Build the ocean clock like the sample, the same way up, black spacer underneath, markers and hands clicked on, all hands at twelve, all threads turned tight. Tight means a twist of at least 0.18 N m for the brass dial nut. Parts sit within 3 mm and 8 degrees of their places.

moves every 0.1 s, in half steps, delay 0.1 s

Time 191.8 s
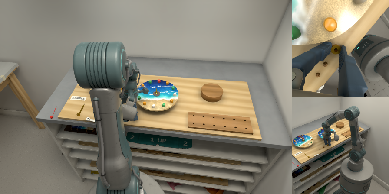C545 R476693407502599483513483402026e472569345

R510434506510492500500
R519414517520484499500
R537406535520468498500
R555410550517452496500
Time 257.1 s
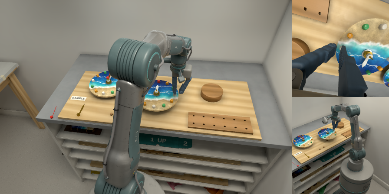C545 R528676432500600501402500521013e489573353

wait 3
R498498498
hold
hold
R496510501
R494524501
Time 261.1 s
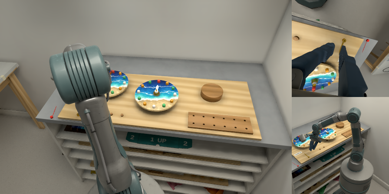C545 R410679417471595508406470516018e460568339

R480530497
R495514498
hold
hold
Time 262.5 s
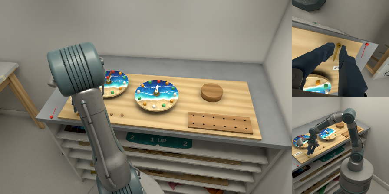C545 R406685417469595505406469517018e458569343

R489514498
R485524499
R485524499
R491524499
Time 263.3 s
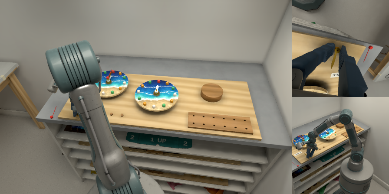C545 R403694417470595505406469517017e455571348

hold
R502502499501500502497
hold
R501500497
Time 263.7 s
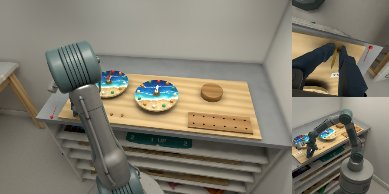C545 R403694417469595506406469516017e455571348

R501496497500500500500
R501486497
R501474497
R508464497
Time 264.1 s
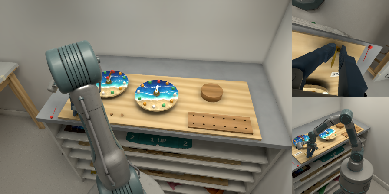C545 R403691417469595505406469517014e455570347

R520458495
R519464495
R511480496
hold
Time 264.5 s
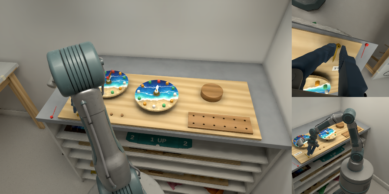C545 R406685417469595506406469517014e458569342

hold
hold
hold
R493508498500502500504
R485520501
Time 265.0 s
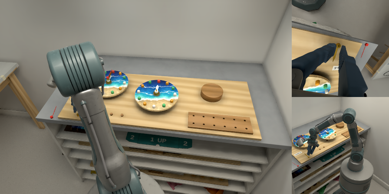C545 R405686417469595506407469517014e458569343

R485524501500502500500
R489522500
R495524498
R499526498
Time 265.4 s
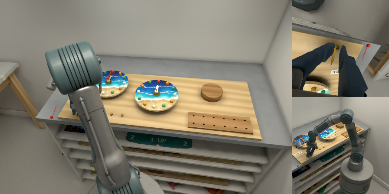C545 R402692417470595506407469518018e455571347

R502516499
hold
R501504497500502500500
hold
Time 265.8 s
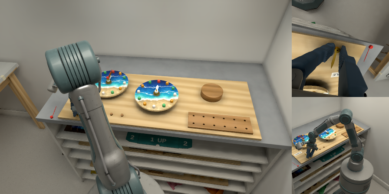C545 R402694417470595506407469519017e454571348

hold
R501502497501500502497
hold
hold
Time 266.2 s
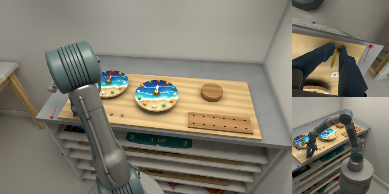C545 R402694417470595507407469519015e454571348

R501496497
R501490497
R501480497
R505470496
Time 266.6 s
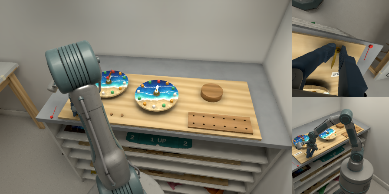C545 R402692417469595506407469519015e455571347

R513462495
R521458494
R518472495
R507488497
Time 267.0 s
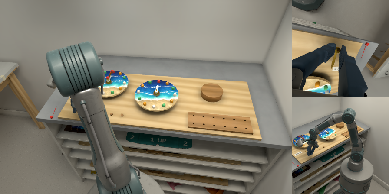C545 R405685417469595507407468519015e458569342

hold
R499498498
hold
hold
R520492503
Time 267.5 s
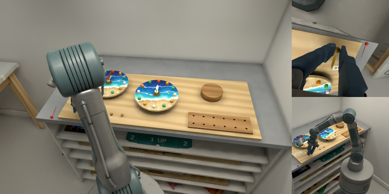C545 R405685417469595506407469519015e458569342

R543486507499500498500
R573478512
R595472517500502500500
R616468522500504500500
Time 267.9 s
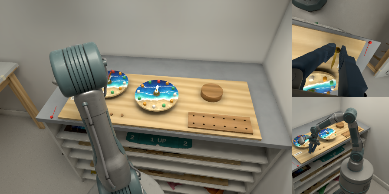C545 R416682419470595506407469519015e463567340

R628466525501504497500
R632466527
R632466526
R634468525499498498500
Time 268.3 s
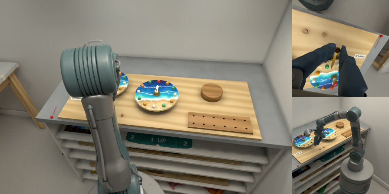C545 R443675425470595507407469521015e470567338

R634468525500496500500
R633470526502496499500
R633472526502496499500
R633474527
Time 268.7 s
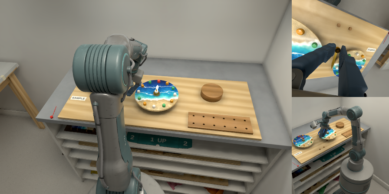C545 R471669431469595507407468518015e477568342

R631480528502498499500
R616492524
R593506518499498498500
R553518510
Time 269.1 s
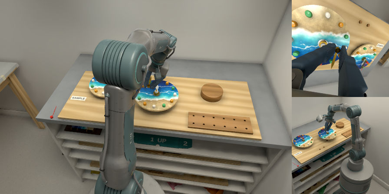C545 R498666436468594508407467516015e485571350

R518524502
R499514498
R497504499500500500500
hold
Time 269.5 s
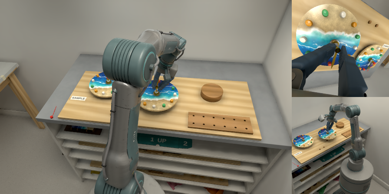C545 R502670437469595507407468516015e487572352

hold
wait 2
R497498499
R495498498
hold
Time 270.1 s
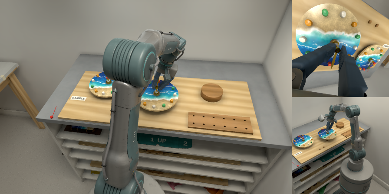C545 R502670437468595507407468516015e487572352

hold
hold
R499504498
R498510501501502497500
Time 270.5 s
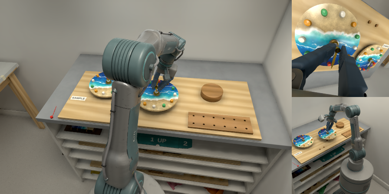C545 R502671437468595507407468516015e487572352

R498510501
R497506499
R499504496
R499502496
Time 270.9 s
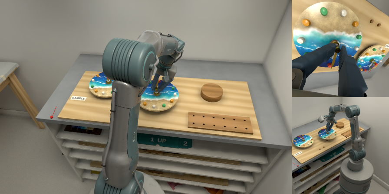C545 R502673437469595508407468517015e487573352

R499500498
hold
R500498500
hold
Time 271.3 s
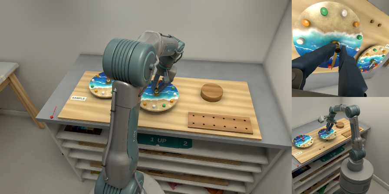C545 R502673437469595508407468517015e487573353

R499498498
hold
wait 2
R497502497494500502500
R497504497488498502505
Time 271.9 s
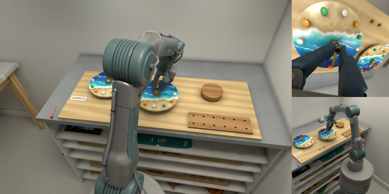C545 R502673437469595507407468517015e487573353

hold
R499500498
hold
hold
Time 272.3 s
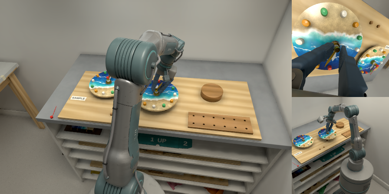C545 R502674437468595502407468517020e488574356

R497494499
R496492499499500498500
R497488499499500485500
R499486498498500471500
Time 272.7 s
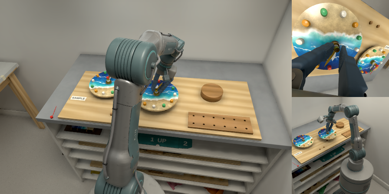C545 R501674437470595502406470518020e486573355

R501486497498498463500
R503490497499498461500
R504494499500500475500
R502496498500500490500
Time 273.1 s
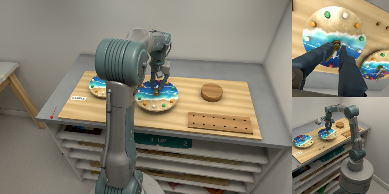C545 R502671437495600500402495517020e481571352

hold
R500498498
R496498499
R476498502
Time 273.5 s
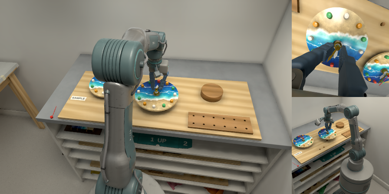C545 R502671437497600500402497517020e480571352

R462498505502502500500
R489498508502514500500
R530498508500528502500
R556500510500536502500
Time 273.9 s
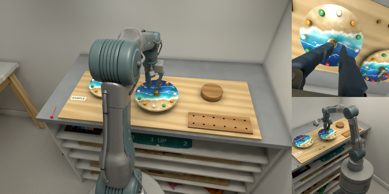C545 R499671439497600501403497524020e480572353

R557498508500536500500
R553498510500536500500
R548502509502534499500
R531518506502520499500
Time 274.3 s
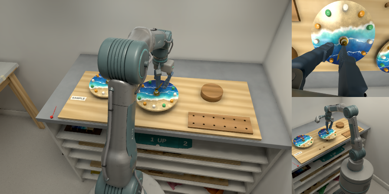C545 R511672441496600502413496549020e485574356

R510530501
R498522501499492498500
R495506503499482498500
R493498507500474500500
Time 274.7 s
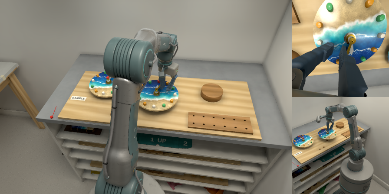C545 R513676442497600502414496551020e486575358

R492498507500472500500
R492498506502474499500
R494498505502476499500
R493496503500478500500
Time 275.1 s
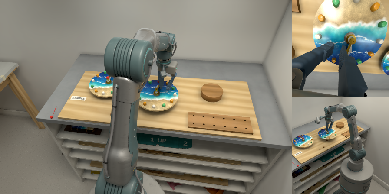C545 R512677444497600501406497533020e486575360

R495496504500480500500
R495498504500484500500
R496498501500488500500
R496498499500492500500
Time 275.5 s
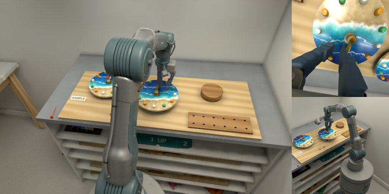C545 R511677445497600501402497520020e485576360

hold
hold
hold
R502492498500504500500
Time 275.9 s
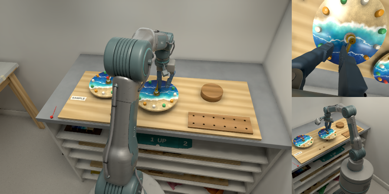C545 R511677445497600501402497517020e485576360

R501486496500506500500
R501476496500506500500
R495470497500502500500
R467478491500496500500
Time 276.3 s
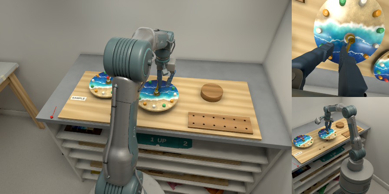C545 R511673445497600501402497521020e485575359

R443490482500492500500
R450498466
R475498454
R494498467
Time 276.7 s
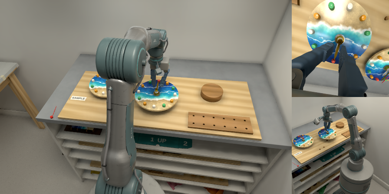C545 R502672440497600501402497517020e481572352

R499498486
hold
hold
R502496498500490500500
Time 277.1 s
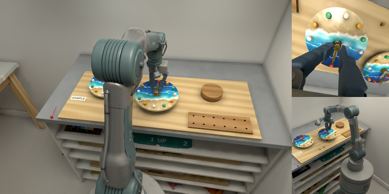C545 R502672437497600501402497517020e480571351

R502496498500476500500
R501496496500460502500
R499498494500450502500
R500498494500446500500
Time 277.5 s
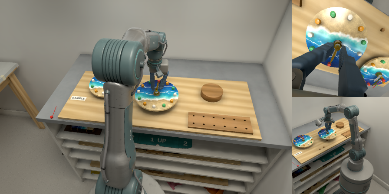C545 R502672437496600500400496496020e481571351

R500498494500450500500
R501496496500464500500
R501498496500480500500
R499498497500490500500
